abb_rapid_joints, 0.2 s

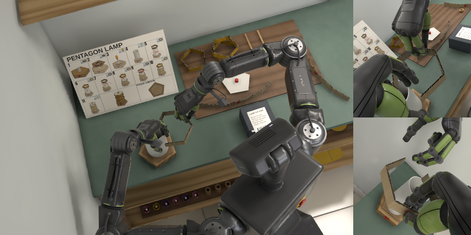R joints 95 45 -84 113 100 -55 -4, 430 -46 253, 4 10 -99, 31 94 10, 0, tips 15 38 124, 24 52 126, 6 53 125, -10 43 56, -22 42 51. L joints 82 46 -60 106 105 -76 6, 420 85 287, -24 -16 -96, -49 87 -2, 46, tips 15 -12 124, 24 -70 125, 6 -75 125, -10 -40 66, -22 -39 59. Torso joints 393. Base. Camera -182 429 1740, 38 -27 -88, -71 -70 -9
T_ROB_R: MoveAbsJ [95.3,45.1,-83.7,112.8,99.8,-54.9,-4.0], vmax, fine, tool0;
T_ROB_R: g_MoveTo 0.0;
T_ROB_R: Set_thumb [15.3,38.3,123.6];
T_ROB_R: Set_index [23.9,51.5,125.6];
T_ROB_R: Set_middle [6.0,53.2,125.2];
T_ROB_R: Set_ring [-10.0,43.1,55.6];
T_ROB_R: Set_little [-21.8,41.5,50.8];
T_ROB_L: MoveAbsJ [81.8,45.6,-60.4,106.5,105.4,-75.7,6.0], vmax, fine, tool0;
T_ROB_L: g_MoveTo 45.8;
T_ROB_L: Set_thumb [15.3,-11.6,124.4];
T_ROB_L: Set_index [23.7,-70.1,125.3];
T_ROB_L: Set_middle [6.0,-74.7,125.3];
T_ROB_L: Set_ring [-9.8,-40.3,66.1];
T_ROB_L: Set_little [-21.7,-39.0,59.3];
Set_torso [393.0];
Set_base [0.0,0.0,0.0];

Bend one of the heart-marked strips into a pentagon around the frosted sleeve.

T_ROB_R: Set_thumb [18.9,55.5,116.9];
T_ROB_R: Set_index [20.4,41.5,121.3];
T_ROB_R: Set_middle [5.3,46.8,122.1];
T_ROB_R: Set_ring [-10.2,43.4,55.4];
T_ROB_R: Set_little [-21.4,41.5,50.8];
T_ROB_L: MoveAbsJ [78.8,49.6,-59.8,112.4,101.8,-68.1,18.0], vmax, fine, tool0;
T_ROB_L: g_MoveTo 31.1;
T_ROB_L: Set_thumb [15.4,-22.7,124.5];
T_ROB_L: Set_index [23.7,-66.4,125.3];
T_ROB_L: Set_middle [6.0,-67.6,125.3];
T_ROB_L: Set_ring [-9.8,-40.3,66.2];
T_ROB_L: Set_little [-21.3,-38.6,58.8];
Set_base [0.0,0.1,0.0];
